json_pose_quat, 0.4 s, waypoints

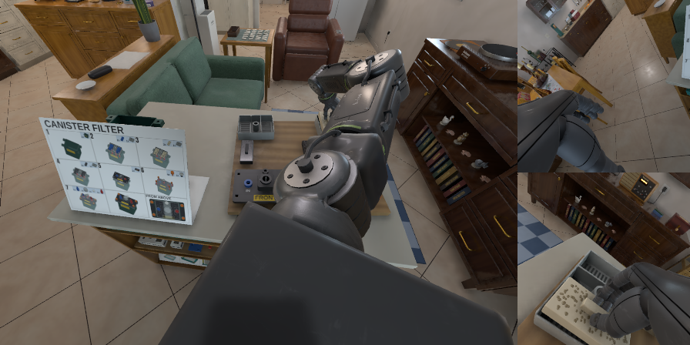R 131 -815 913, 14 -11 -98, -90 -44 -8, 7, tips 12 29 104, 20 49 105, 5 49 105, -9 36 47, -18 35 43. L 514 242 1244, 0 0 -100, -100 0 0, 81, tips 13 10 103, 18 -89 104, 3 -90 105, -11 -90 102, -24 -88 86. Base. Head -63 52. Camera 85 -69 1404, 28 -55 -78, -89 -45 0
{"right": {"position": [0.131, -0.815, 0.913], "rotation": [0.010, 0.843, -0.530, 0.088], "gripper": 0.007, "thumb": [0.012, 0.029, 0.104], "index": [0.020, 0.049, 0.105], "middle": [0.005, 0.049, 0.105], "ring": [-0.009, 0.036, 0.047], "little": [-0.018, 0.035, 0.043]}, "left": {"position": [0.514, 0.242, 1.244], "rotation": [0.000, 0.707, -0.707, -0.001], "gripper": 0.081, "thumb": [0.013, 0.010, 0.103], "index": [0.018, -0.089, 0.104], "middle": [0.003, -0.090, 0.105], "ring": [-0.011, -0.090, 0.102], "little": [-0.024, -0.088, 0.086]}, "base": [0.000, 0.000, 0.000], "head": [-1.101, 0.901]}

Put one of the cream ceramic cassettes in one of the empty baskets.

{"right": {"position": [0.134, -0.816, 0.889], "rotation": [0.032, 0.847, -0.529, 0.043], "gripper": 0.000, "thumb": [0.015, 0.047, 0.097], "index": [0.018, 0.040, 0.102], "middle": [0.005, 0.041, 0.101], "ring": [-0.009, 0.036, 0.046]}, "head": [-1.099, 0.901]}
